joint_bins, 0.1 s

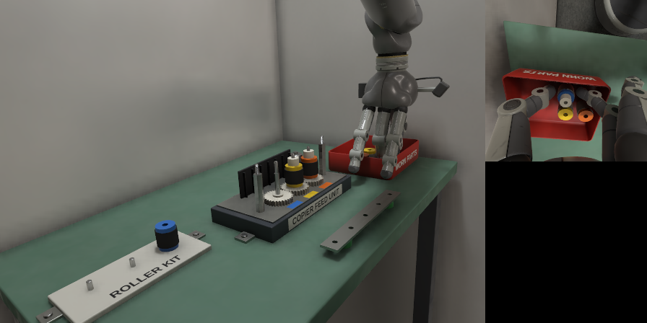R joints -2 67 -64 78 35 86 164, 615 -351 33, 0 0 -100, -28 96 0, 38, tips 0 -32 176, 30 111 168, 0 30 178, -30 115 164. Torso joints 686. Camera 180 319 276, 79 -54 -30, -58 -81 -9

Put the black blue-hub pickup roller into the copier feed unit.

128 126 127 128 126 130 128 65 128 128 128 128 128 128 128 128 128 128 128 128 128
